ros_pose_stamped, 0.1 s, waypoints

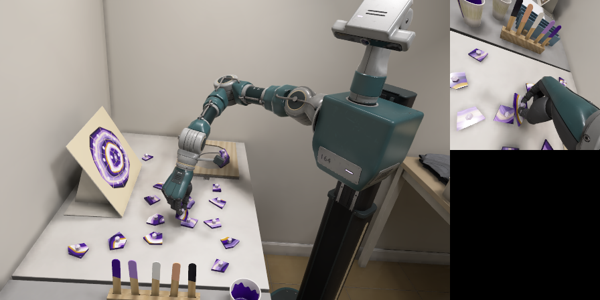R 412 -277 876, -15 -7 -99, 86 47 -16, 0, tips 15 36 124, 16 59 125, 7 44 65, -10 41 57, -22 41 52. Base. Camera 805 391 1512, -55 -69 -47, -81 58 10
pose: {position: {x: 0.4121, y: -0.2775, z: 0.8763}, orientation: {x: -0.508, y: -0.857, z: 0.067, w: 0.049}}
gripper: {position: 0.0000}
thumb: {thumb_x: 0.0151, thumb_y: 0.0363, thumb_z: 0.1243}
index: {index_x: 0.0160, index_y: 0.0586, index_z: 0.1252}
middle: {middle_x: 0.0067, middle_y: 0.0438, middle_z: 0.0646}
ring: {ring_x: -0.0096, ring_y: 0.0408, ring_z: 0.0571}
little: {little_x: -0.0217, little_y: 0.0410, little_z: 0.0518}
base: {forward: 0.0000, left: 0.0000, turn_left: 0.000}

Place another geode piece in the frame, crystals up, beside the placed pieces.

pose: {position: {x: 0.3318, y: -0.3472, z: 0.8774}, orientation: {x: -0.508, y: -0.857, z: 0.069, w: 0.053}}
thumb: {thumb_x: 0.0165, thumb_y: 0.0485, thumb_z: 0.1201}
index: {index_x: 0.0178, index_y: 0.0473, index_z: 0.1212}
middle: {middle_x: 0.0066, middle_y: 0.0443, middle_z: 0.0634}
ring: {ring_x: -0.0104, ring_y: 0.0426, ring_z: 0.0558}
little: {little_x: -0.0214, little_y: 0.0412, little_z: 0.0512}
base: {forward: -0.0001, left: -0.0001, turn_left: 0.000}
